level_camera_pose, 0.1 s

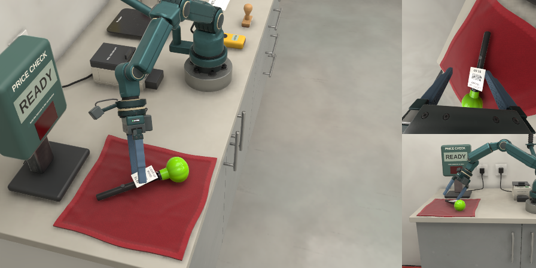R -147 791 687, 8 80 -60, -31 59 74, 80. Camera 853, 0 69 72, 100 0 0
R463698422508580440469559574080

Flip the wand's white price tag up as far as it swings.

R465690422522572435474569568080
